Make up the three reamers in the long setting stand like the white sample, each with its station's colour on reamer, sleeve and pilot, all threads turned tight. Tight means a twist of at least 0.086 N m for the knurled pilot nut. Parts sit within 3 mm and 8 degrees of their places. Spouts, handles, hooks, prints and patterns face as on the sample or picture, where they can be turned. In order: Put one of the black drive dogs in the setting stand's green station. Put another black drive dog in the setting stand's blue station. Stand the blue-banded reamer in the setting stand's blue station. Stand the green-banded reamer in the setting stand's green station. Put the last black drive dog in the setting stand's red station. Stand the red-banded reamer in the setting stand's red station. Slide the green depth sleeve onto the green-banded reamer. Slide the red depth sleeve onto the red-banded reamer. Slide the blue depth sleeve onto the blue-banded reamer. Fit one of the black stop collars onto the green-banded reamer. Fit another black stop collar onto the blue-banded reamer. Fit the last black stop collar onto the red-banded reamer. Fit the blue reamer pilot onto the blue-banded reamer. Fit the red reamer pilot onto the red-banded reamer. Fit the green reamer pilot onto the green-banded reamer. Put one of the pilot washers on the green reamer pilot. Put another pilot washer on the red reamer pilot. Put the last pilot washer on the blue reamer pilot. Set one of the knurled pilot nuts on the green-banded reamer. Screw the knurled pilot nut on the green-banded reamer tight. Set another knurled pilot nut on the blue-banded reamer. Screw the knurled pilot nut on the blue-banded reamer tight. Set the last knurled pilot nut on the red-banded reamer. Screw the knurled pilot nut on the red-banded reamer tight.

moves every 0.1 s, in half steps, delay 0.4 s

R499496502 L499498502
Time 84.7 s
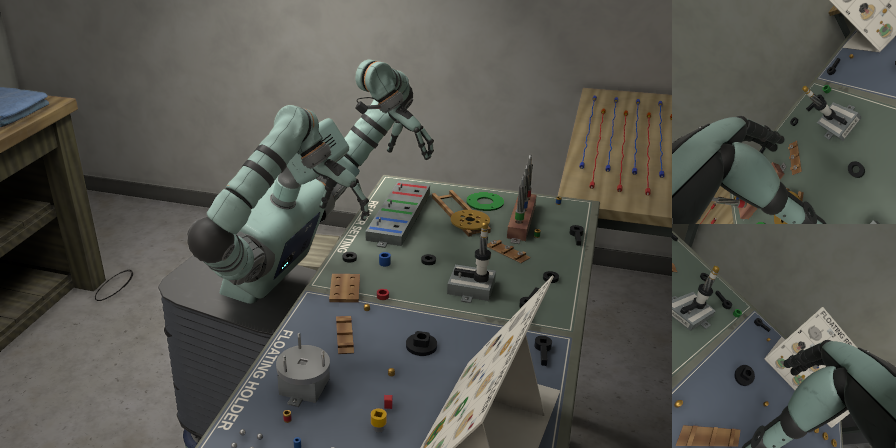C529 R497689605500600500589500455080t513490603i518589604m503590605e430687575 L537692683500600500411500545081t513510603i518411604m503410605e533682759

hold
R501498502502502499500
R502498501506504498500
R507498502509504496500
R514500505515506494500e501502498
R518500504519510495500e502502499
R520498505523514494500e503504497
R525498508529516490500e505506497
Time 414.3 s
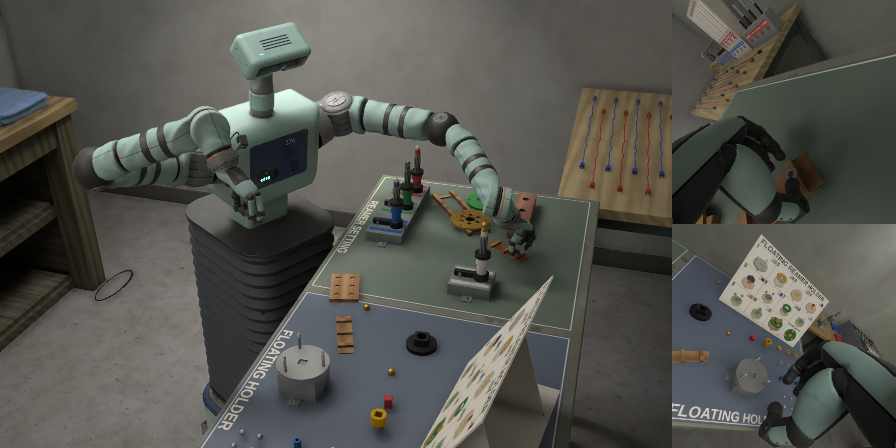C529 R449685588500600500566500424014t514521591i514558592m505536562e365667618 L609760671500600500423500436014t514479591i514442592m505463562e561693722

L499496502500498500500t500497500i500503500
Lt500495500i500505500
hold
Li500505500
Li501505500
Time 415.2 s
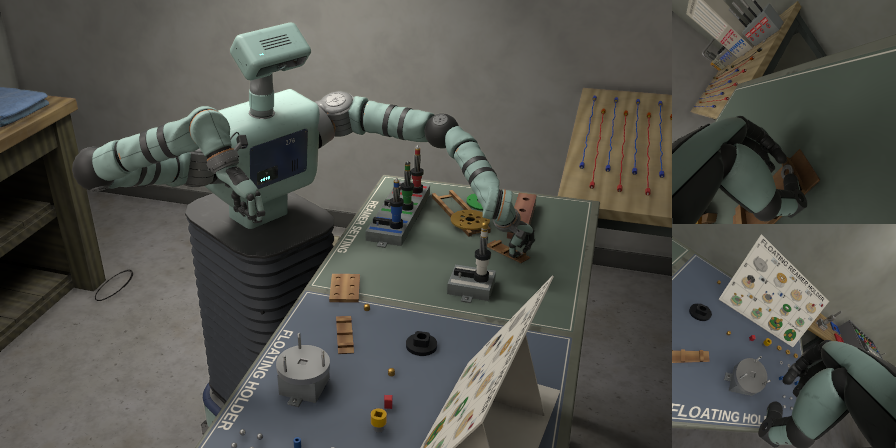C529 R449685588500600500566500424014t514521591i514558592m505536562e365667618 L609761670500600500424500435007t514475591i515448592m505463562e561694721

Lm500500499
hold
Lt500498499i500502499
Lt500498500m500500499
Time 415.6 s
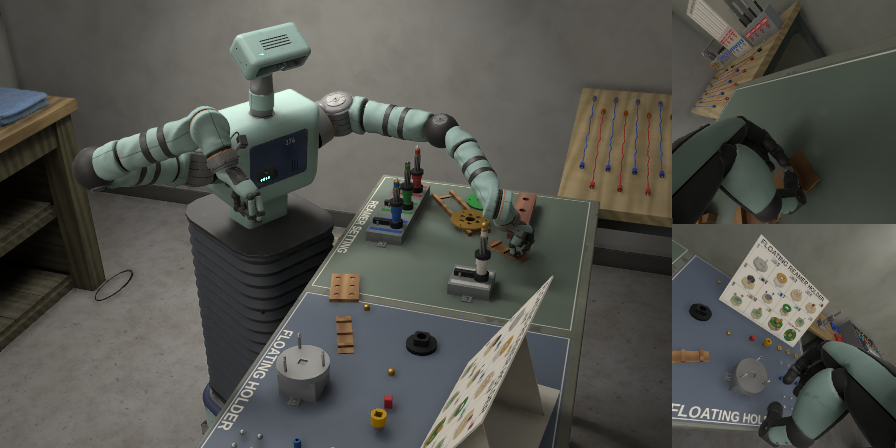C529 R449685588500600500566500424014t514521591i514558592m505536562e365667618 L609760670500600500424500435004t515474591i515452593m505463562e561694721

hold
hold
hold
hold
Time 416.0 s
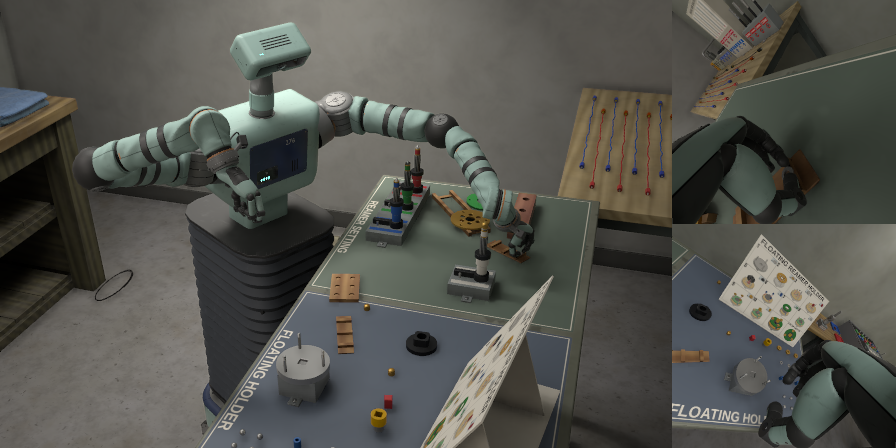C529 R449685588500600500566500424014t514521591i514558592m505536562e365667618 L609761670500600500424500435004t515474590i515452591m505463561e561694721

hold
L499490502
L499484502
L497474503500502500500
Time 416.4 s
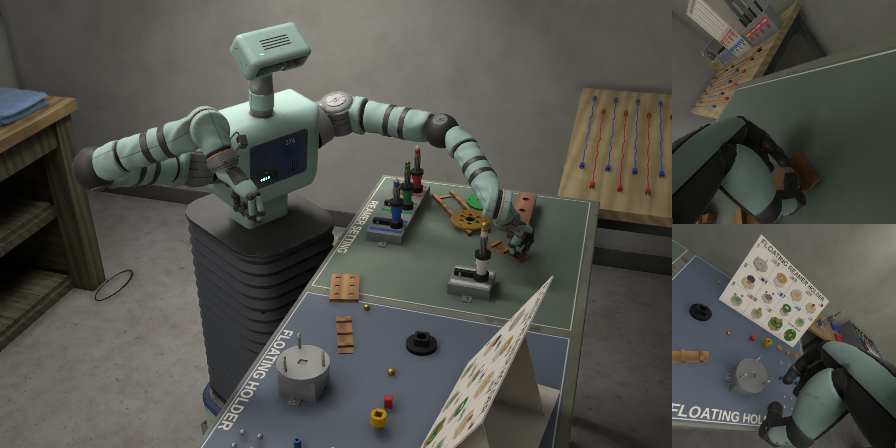C529 R449685588500600500566500424014t514521591i514558592m505536562e365667618 L609761670500600500424500435004t515475591i515452592m505463560e561694721

L493464504500504500500
L477456508500512500500
L461448510500522500500e512450538
L447438512500530500500
L440430514500534500500
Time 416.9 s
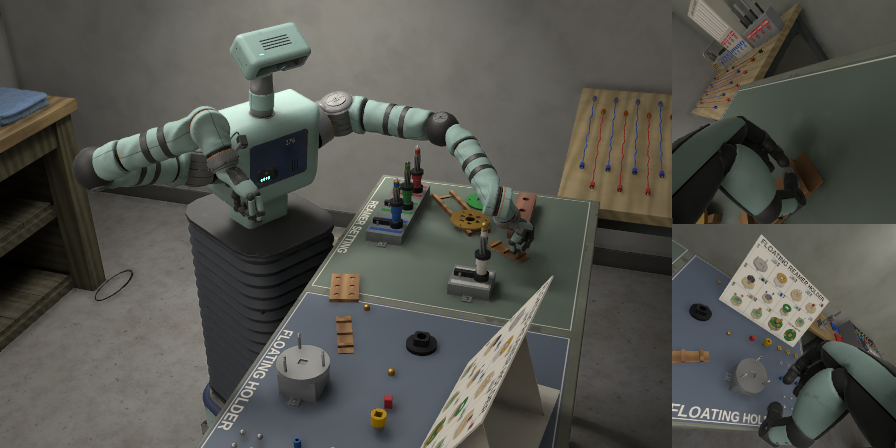C529 R449685588500600500566500424014t514521591i514558592m505536562e365667618 L608757670500600500423500436004t515475591i515452592m505463560e562691723

L438426514501534502500
L438426514501536502500
L437428512501536502500
L437428512501536502500
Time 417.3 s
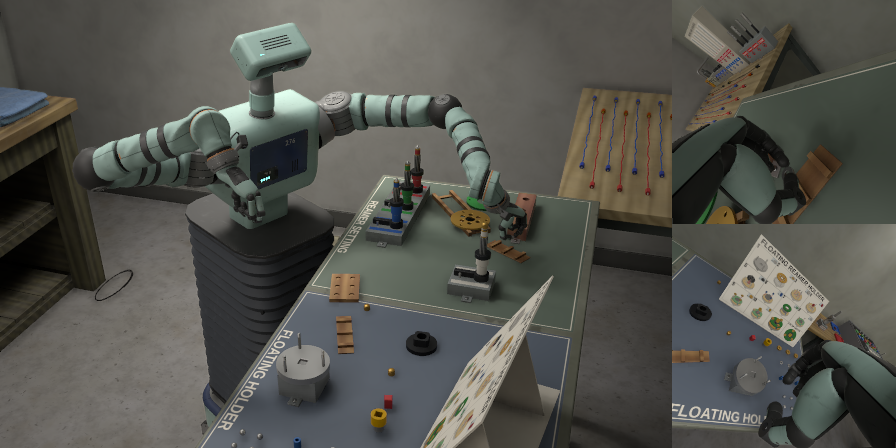C529 R449685588500600500566500424014t514521591i514558592m505536562e365667618 L601747672500600500414500448004t515475591i515452592m505463560e564682730

L437426512501536502500
L438426514501536502500
L438428514502536499500
L440432514502534499500
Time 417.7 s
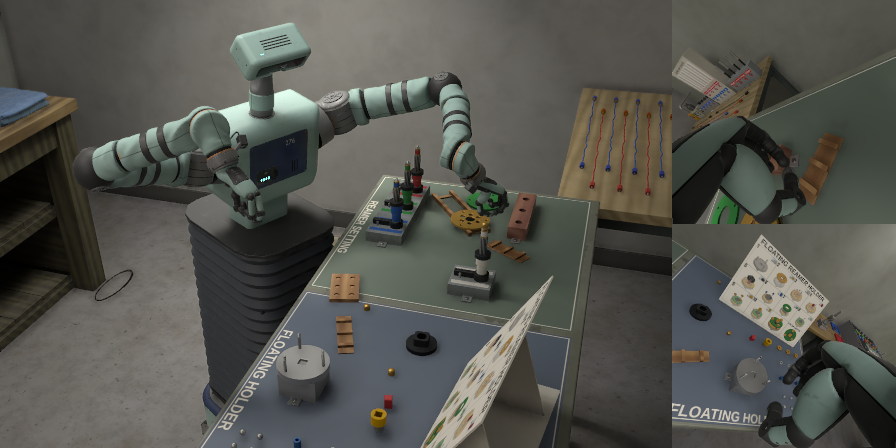C529 R449685588500600500566500424014t514521591i514558592m505536562e365667618 L586730675500600499403500476004t515475591i515452592m505463560e564669744

L453446510501526502500
L471464508501516502500
L485482504501508502500
hold
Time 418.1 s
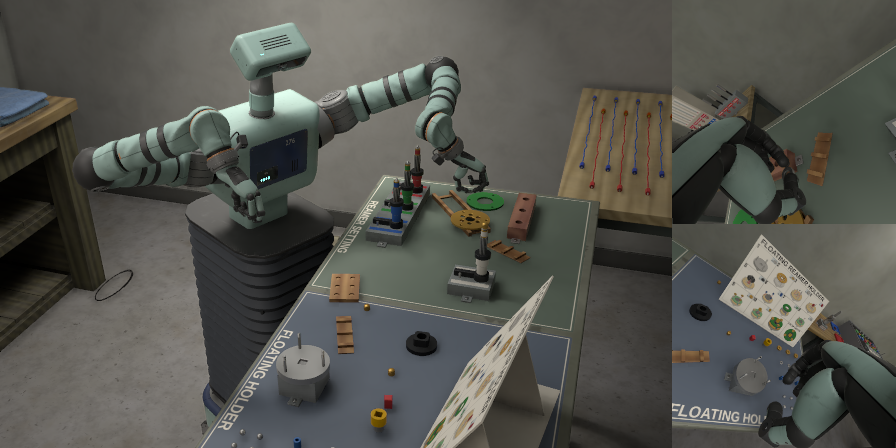C529 R449685588500600500566500424014t514521591i514558592m505536562e365667618 L574716677501600500400501500004t515475591i515452592m505463560e563664751

hold
L501496502
B499499501
B495493506
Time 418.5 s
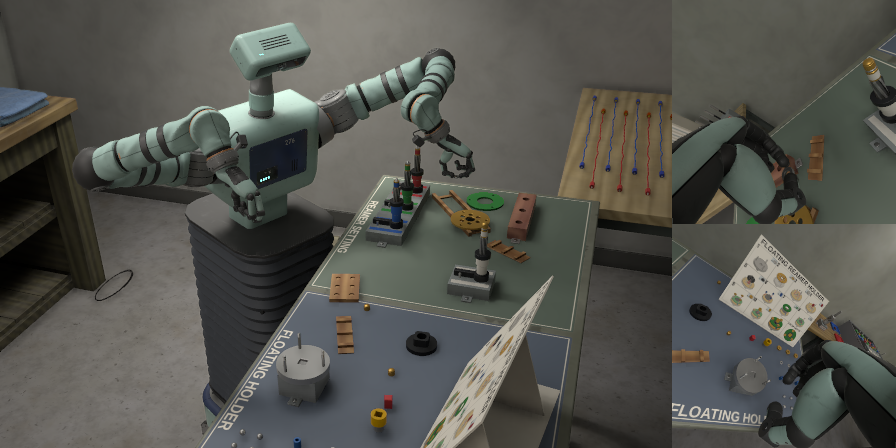C529 R449685588500600500566500424014t514521591i514558592m505536562e365667618 L567708678500600500401500514004t515475591i515452592m505463560e562660755

B488483516
B481471528
L484490500 B474461538
B470454544
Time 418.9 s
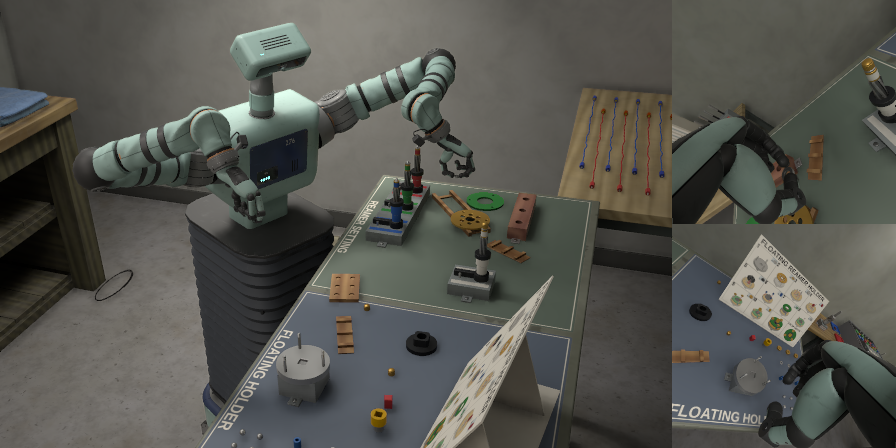C529 R449685588500600500566500425014t514521591i514558592m505536562e365667618 L567708678500600500401500514004t515475591i515452592m505463560e561660755

B468451546
B469452545
B472457541
B477465533
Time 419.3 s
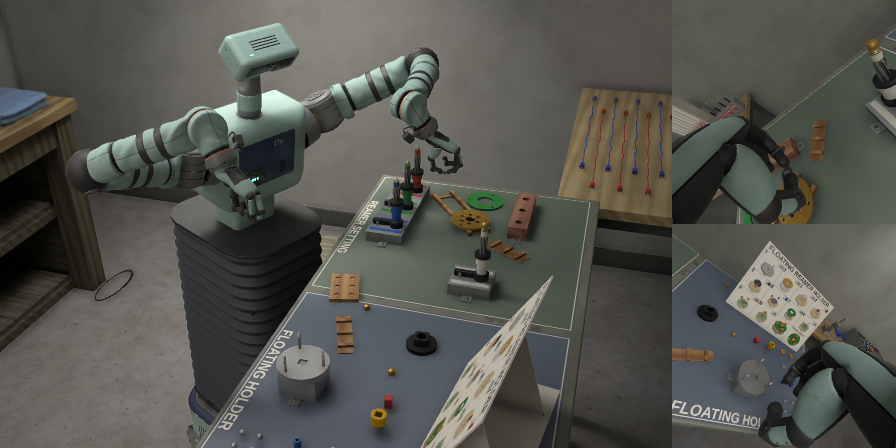C529 R446685588500600500572500431014t514521591i514558592m505536562e357667607 L555708689500600500400500504004t515475591i515452592m505463560e537660766

B484476523
B492488512
hold
hold
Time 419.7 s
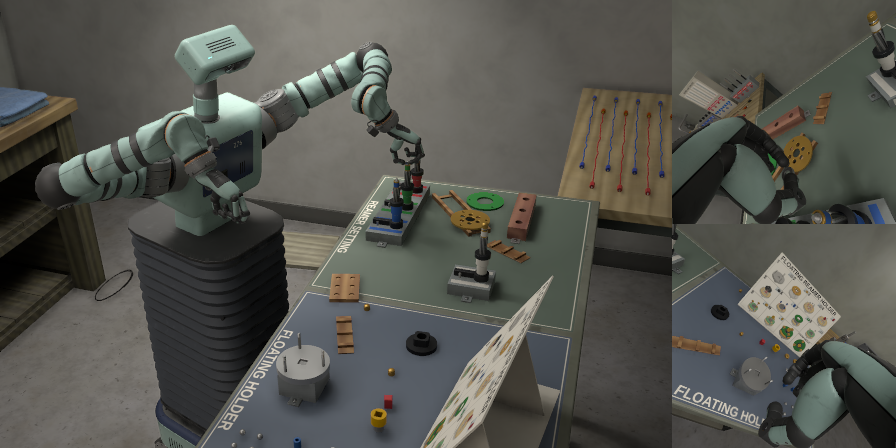C529 R439685585500600500581500441014t514521591i514558592m505536562e352667594 L534708699500600500400500491004t515475591i515452592m505463560e510661774

hold
hold
hold
L491522498
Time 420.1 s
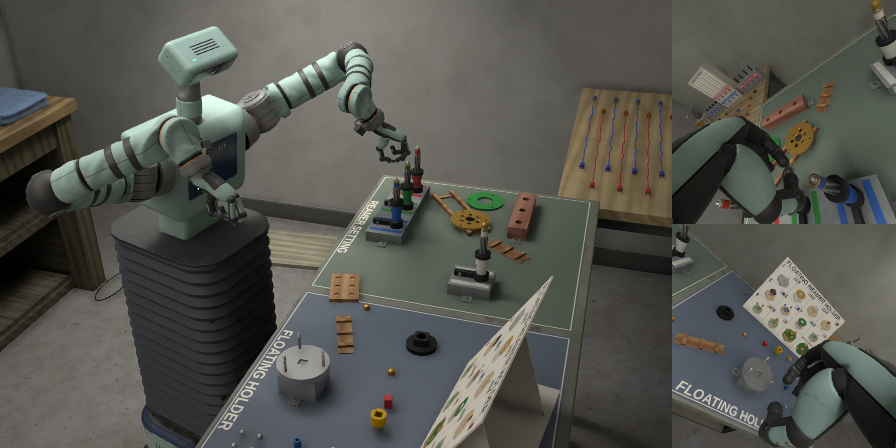C529 R439685585500600500583500444014t514521591i514558592m505536562e351667592 L530708702500600500401500488004t515475591i515452592m505463560e505661775

L496548499
L500536500
L501512502
hold
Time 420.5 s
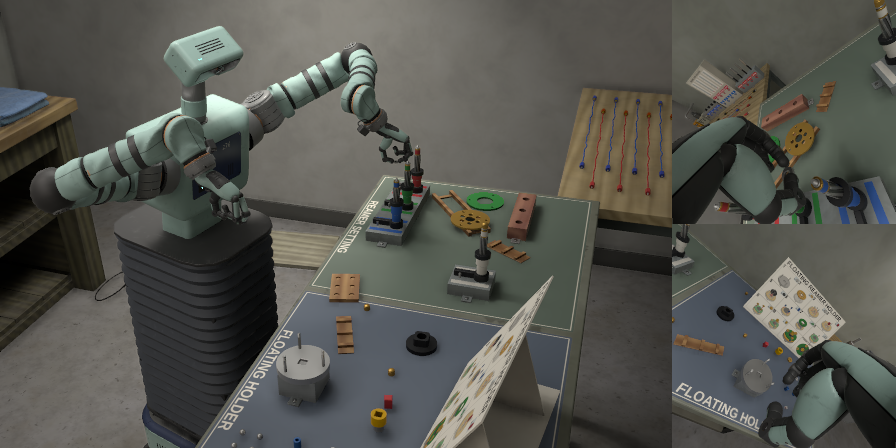C529 R440685585500600500583500444014t514521591i514558592m505536562e350667592 L530708702500600500401500488004t515475591i515452592m505463560e506660775

R497496503
hold
hold
L507504502
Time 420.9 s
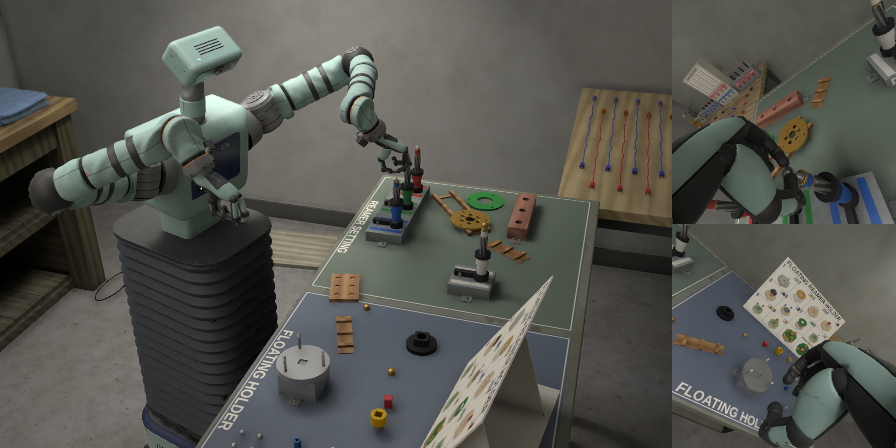C529 R440685585500600500583500444014t514521591i514558592m505536562e351667592 L530715702500600500401500488004t515475591i515452592m505463560e507663774

L511510503
L507506504
L501500504
hold
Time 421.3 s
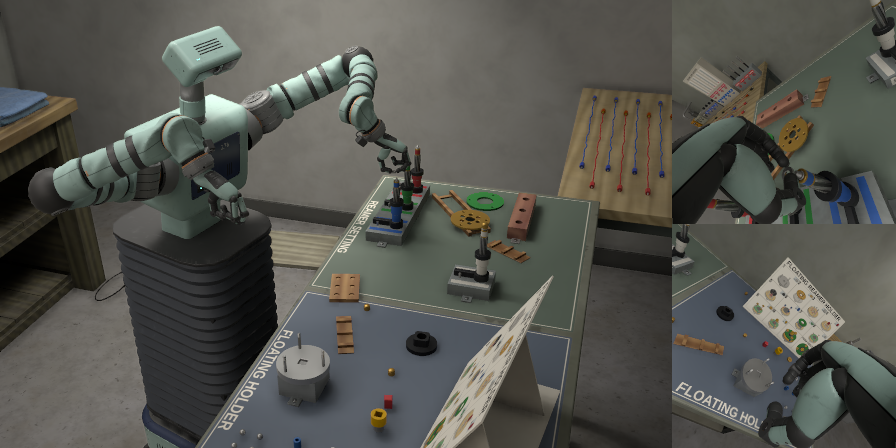C529 R439685585500600500583500444014t514521591i514558592m505536562e351667592 L530715702500600500401500488004t515475591i515452592m505463560e507663774

hold
L499502502
L499508502
L498510501
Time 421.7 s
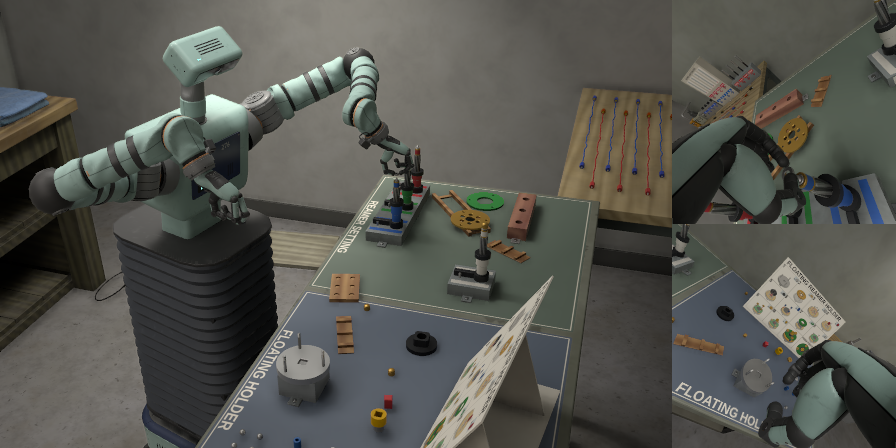C529 R440685585500600500583500444014t514521591i514558592m505536562e351667592 L531717702500600500401500488004t515475591i515452592m505463560e507664774

L498512501
L499510502
L499508502
hold
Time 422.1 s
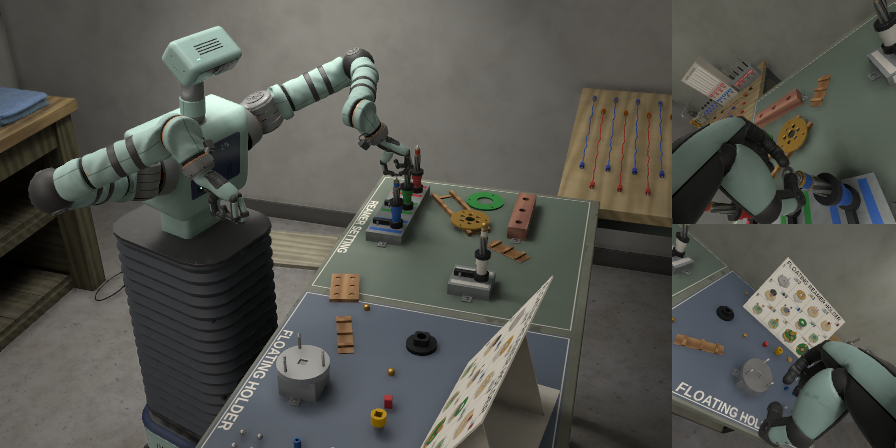C529 R439685585500600500583500444014t514521591i514558592m505536562e351667592 L531718702500600500401500488004t515475591i515452592m505463560e508665774

hold
hold
Lt500499499i500501500
Lt500501500i500501500
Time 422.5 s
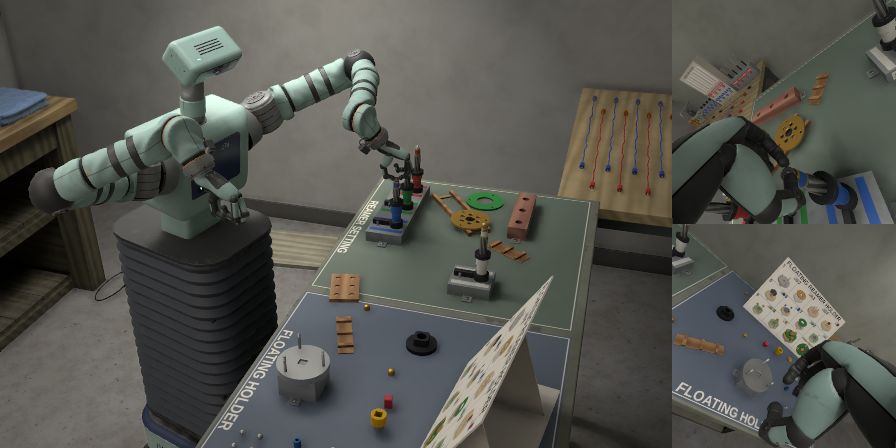C529 R440685585500600500583500444014t514521591i514558592m505536562e351667592 L531721702500600500401500488004t515475591i515452592m505463560e508666774

Li500499500
Lt500502500i500498499
Lt500503500i500497500
L499498502t500505500i499492500m500500501
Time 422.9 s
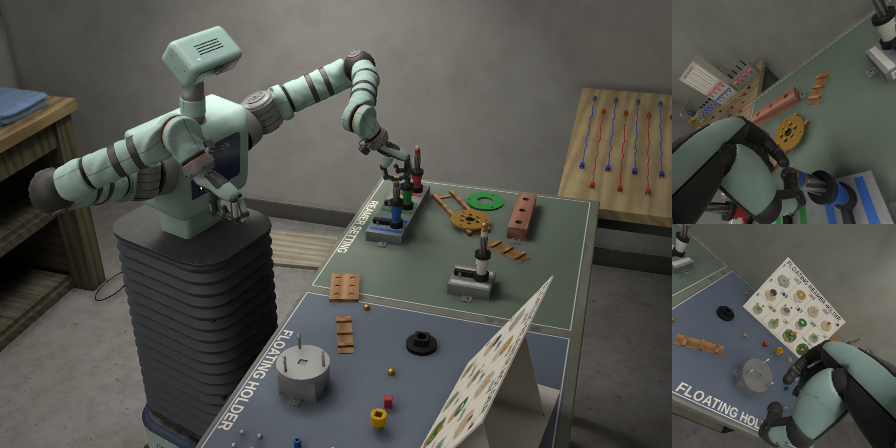C529 R439685585500600500583500444014t514521591i514558592m505536562e351667592 L531721702500600500401500488004t515475591i515452592m505463560e508666774

Li499492500
Lt500501500
Lm500500501
hold
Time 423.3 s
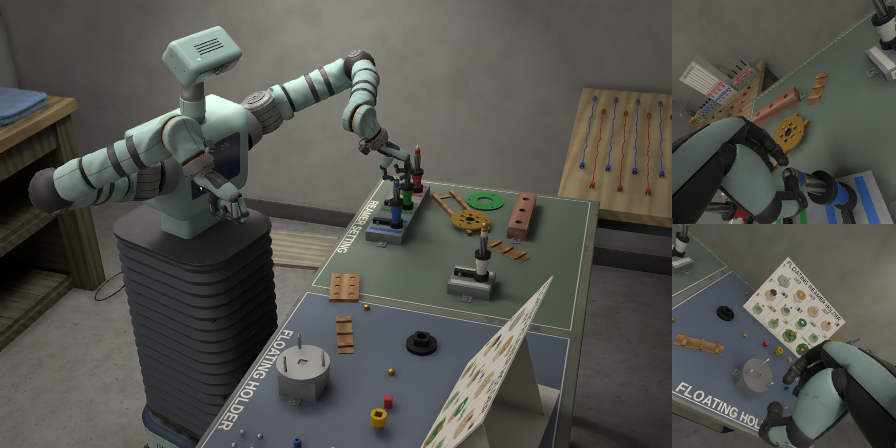C529 R439685585500600500583500444014t514521591i514558592m505536562e351667592 L531721702500600500401500488009t515478591i515449592m505463560e508666774

L499486502m500500501
L499466502
L499452502
L496448501
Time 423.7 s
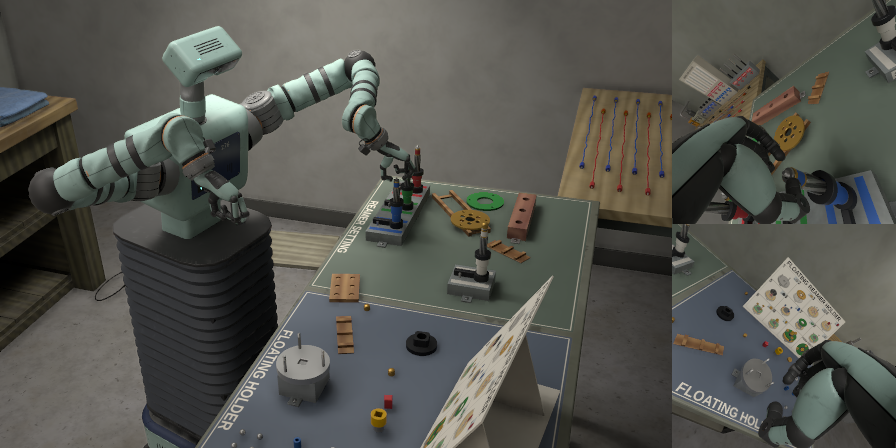C529 R439685585500600500583500444014t514521591i514558592m505536562e351667592 L531721702500600500401500488014t515479591i514443591m505463562e508666774

L496460501
L499480502
hold
hold
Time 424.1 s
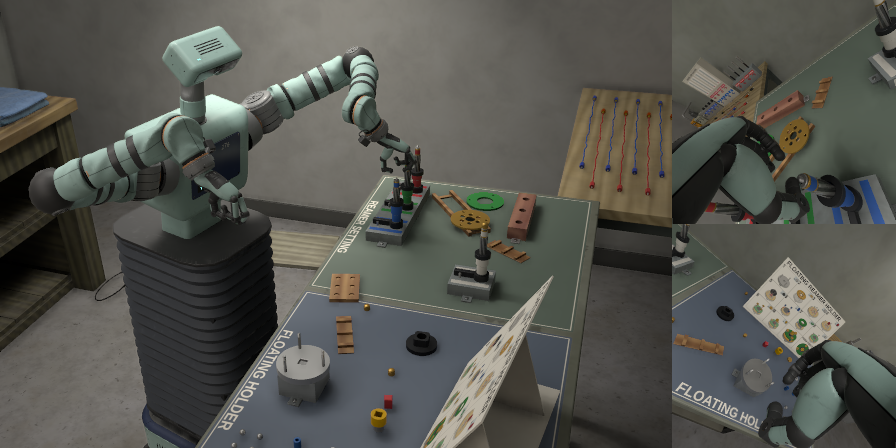C529 R440685585500600500583500444014t514521591i514558592m505536562e351667592 L531714702500600500401500488014t515479591i514443591m505463562e507663775

hold
Lt500501501i500499502m500500501
Lt500505507i500492509m500500510
Lt500516513i501481514m499489529
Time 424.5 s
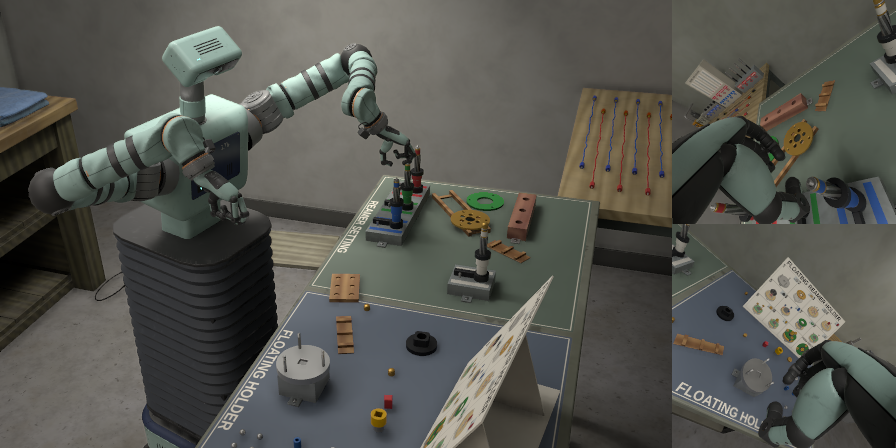C529 R440685585500600500583500444014t514521591i514558592m505536562e351667592 L531710702500600500401500488014t515479591i514443591m505463562e506661775

Lt499525512i503473510m499463540
Lt499525506i505477504m500451532
Li505488500m501462516
Lt499508499i503495499m502476502
Lt499504499m501489499
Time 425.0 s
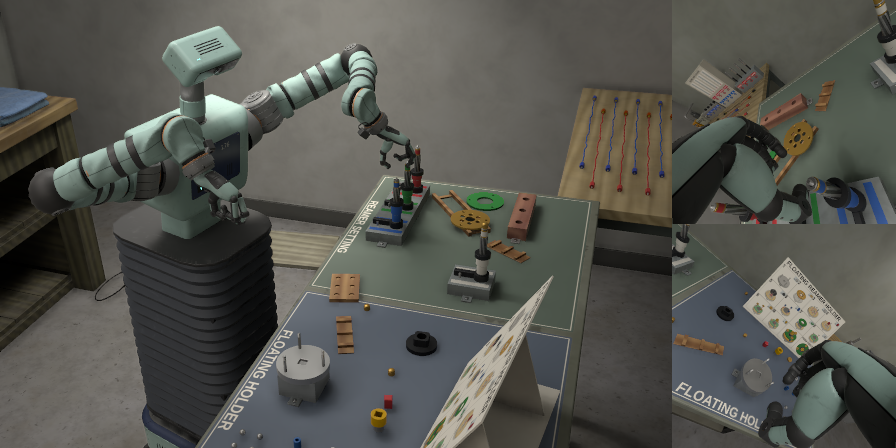C529 R439685585500600500583500444014t514521591i514558592m505536562e351667592 L531710702500600500401500488041t514493603i515424605m504455590e506661775

hold
hold
hold
hold
